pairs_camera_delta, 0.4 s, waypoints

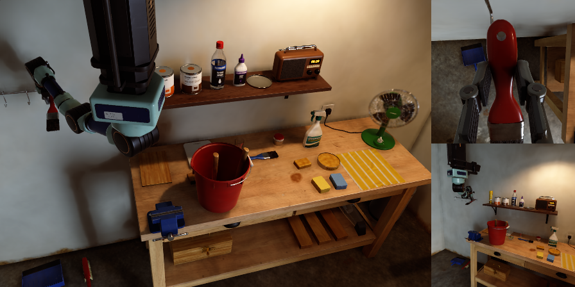R -757 -201 1654, -15 46 88, 96 -14 24, 28. Base. Camera 1420, 5 -76 -64

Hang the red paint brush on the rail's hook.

position x=-14 y=+12 z=+8 rotation rx=-6.8 ry=+0.4 rz=-1.6 grip=-28 | base forward=+0 left=+0 turn_left=+0.0
